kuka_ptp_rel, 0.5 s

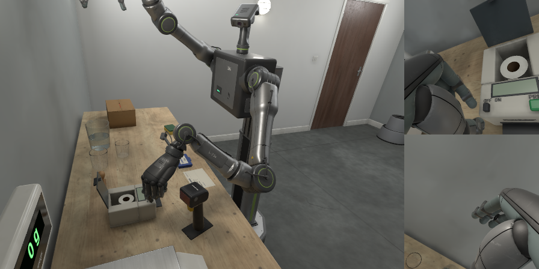R joints 119 5 38 13 -116 28, 707 58 705, 0 0 -100, 100 0 0, 114, tips 18 -13 147, 25 124 148, 5 125 149, -15 125 145, -33 123 122. L joints 19 42 116 22 -100 42, 606 478 104, 1 0 -100, -89 -46 0, 7, tips 18 -38 148, 18 -74 149, 7 -52 88, -12 -48 78, -25 -47 71. Torso joints 822. Camera 714 1134 664, -34 -84 -43, -93 35 6

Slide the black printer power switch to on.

R: PTP_REL {A1 0.00, A2 -0.03, A3 0.11, A4 -0.01, A5 -0.08, A6 0.04}
L: PTP_REL {A1 -0.26, A2 -0.04, A3 0.11, A4 -0.08, A5 0.16, A6 0.04}
